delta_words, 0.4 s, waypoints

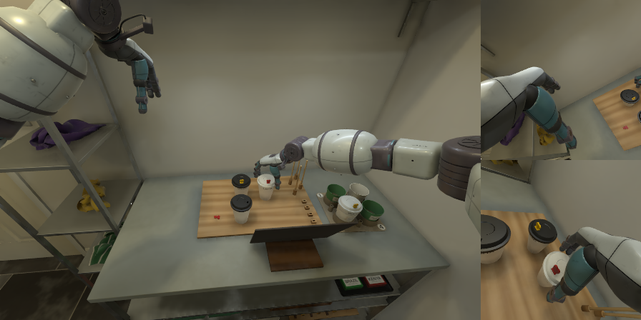R 131 616 694, 1 100 0, -68 0 73, 106, tips 22 -5 153, 34 121 154, 9 123 155. L -277 187 577, 0 100 0, 12 0 -99, 119, tips 22 14 152, 30 -130 154, 6 -130 154. Base. Camera 748, 0 58 81, 100 0 0

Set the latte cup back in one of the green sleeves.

R left 1 down 15 away 1 tipaway 0 close 3t500501500i500500500m500498500 L away 1 B500500500
